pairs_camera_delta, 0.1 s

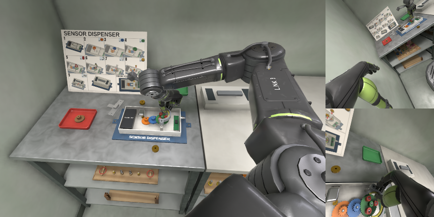R 17 1 659, 0 71 70, 61 -56 56, 5, tips 15 36 124, 23 56 126, 6 57 125, -10 43 56, -22 42 51. L -480 275 100, 0 71 71, 7 71 -70, 96, tips 15 12 123, 21 -106 124, 4 -106 125, -13 -107 122, -28 -104 102. Base. Head -36 45. Camera 1340, 0 -71 -71

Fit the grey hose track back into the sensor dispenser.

R: position x=+1 y=+1 z=+0 grip=-5 thumb thumb_x=+0 thumb_y=+14 thumb_z=-5 index index_x=-2 index_y=-9 index_z=-3 middle middle_x=-1 middle_y=-6 middle_z=-3 ring ring_x=+0 ring_y=+0 ring_z=+0 little little_x=+0 little_y=+0 little_z=+0 | L: position x=+0 y=+0 z=+0 | base forward=+0 left=+0 turn_left=+0.0 | head pan=+0.1 tilt=+0.0
